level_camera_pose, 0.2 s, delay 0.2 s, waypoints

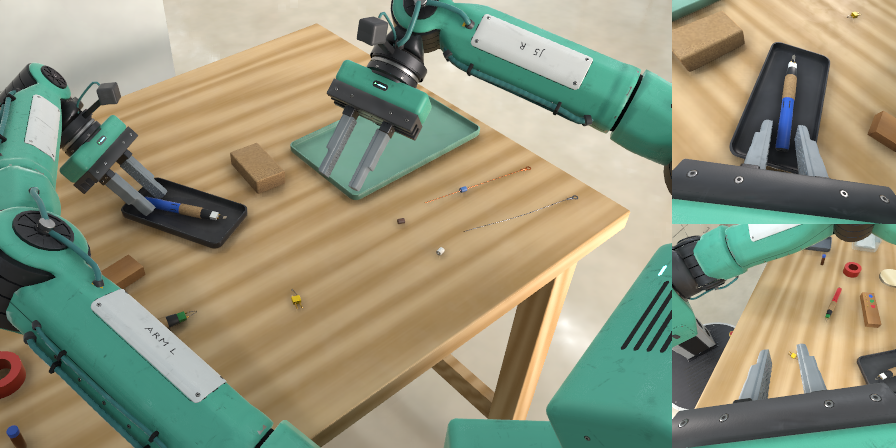R 8 527 659, -45 64 -62, -86 -14 49, 30. L -271 687 799, 68 70 -21, -30 0 -96, 27. Camera 706, 0 68 73, 100 0 0
R502632415455564438414486549030 L432672450568570479470500404027

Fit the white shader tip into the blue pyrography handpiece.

R502632415455564438414487549030 L432668450569570479471500404027
